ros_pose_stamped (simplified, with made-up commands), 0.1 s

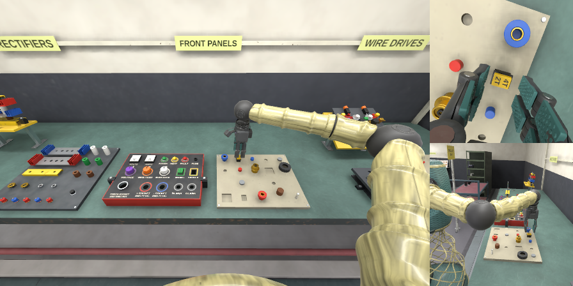R 737 -275 877, 0 0 -100, 98 -21 0, 44. Base. Head -12 38. Camera 123 -18 1439, 77 -16 -61, -21 -98 0
pose: {position: {x: 0.7375, y: -0.2752, z: 0.8769}, orientation: {x: -0.777, y: -0.629, z: -0.002, w: 0.001}}
gripper: {position: 0.0441}
base: {forward: 0.0000, left: 0.0000, turn_left: 0.000}
head: {pan: -0.209, tilt: 0.668}

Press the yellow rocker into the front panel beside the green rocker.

pose: {position: {x: 0.7376, y: -0.2748, z: 0.8665}, orientation: {x: -0.777, y: -0.629, z: -0.002, w: 0.000}}
base: {forward: 0.0000, left: -0.0002, turn_left: 0.000}
head: {pan: -0.208, tilt: 0.668}
